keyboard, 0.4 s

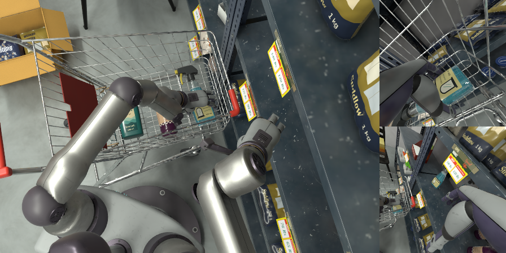R 158 925 214, 0 100 0, 59 0 81, 106, tips 16 -12 136, 28 115 137, 6 116 138, -18 116 134. L 59 1531 499, 10 99 5, -95 11 -31, 91, tips 17 -2 137, 28 -111 138, 6 -107 138, -16 -103 134. Camera 2052, 1 96 27, 100 -1 0

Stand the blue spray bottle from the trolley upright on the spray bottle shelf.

L> x6 thumb 0 -5 0 ring 0 -2 0
